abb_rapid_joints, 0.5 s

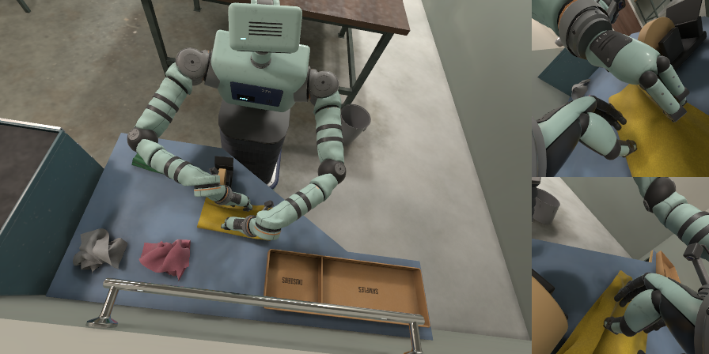R joints 80 41 -54 96 110 -78 -4, 528 -1 37, 0 0 -100, 1 100 0, 29, tips 13 19 105, 17 60 105, 3 60 105. L joints 87 33 -55 67 124 -83 -21, 604 -2 35, -6 0 -100, 1 100 -1, 28, tips 12 -19 104, 17 -60 105, 3 -60 105. Torso joints 118. Base. Camera 810 32 875, -44 5 -90, -11 99 11
T_ROB_R: MoveAbsJ [80.0,41.5,-54.0,95.6,110.4,-77.8,-4.1], vmax, fine, tool0;
T_ROB_R: g_MoveTo 28.8;
T_ROB_R: Set_thumb [12.6,18.6,104.5];
T_ROB_R: Set_index [17.5,60.0,105.4];
T_ROB_R: Set_middle [3.4,60.0,105.4];
T_ROB_L: MoveAbsJ [87.5,32.9,-55.5,66.7,123.7,-83.1,-21.2], vmax, fine, tool0;
T_ROB_L: g_MoveTo 28.3;
T_ROB_L: Set_thumb [12.3,-18.7,104.4];
T_ROB_L: Set_index [17.5,-59.6,105.1];
T_ROB_L: Set_middle [3.1,-59.7,105.3];
Set_torso [118.5];
Set_base [0.0,0.0,0.0];

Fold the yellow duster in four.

T_ROB_R: g_MoveTo 34.1;
T_ROB_R: Set_thumb [12.5,16.3,104.5];
T_ROB_R: Set_index [17.5,62.3,105.4];
T_ROB_R: Set_middle [3.4,62.2,105.4];
T_ROB_L: MoveAbsJ [87.4,32.9,-55.5,66.8,123.7,-83.1,-21.2], vmax, fine, tool0;
T_ROB_L: g_MoveTo 33.9;
T_ROB_L: Set_thumb [12.2,-16.2,104.4];
T_ROB_L: Set_index [17.5,-62.4,105.1];
T_ROB_L: Set_middle [3.1,-63.0,105.3];
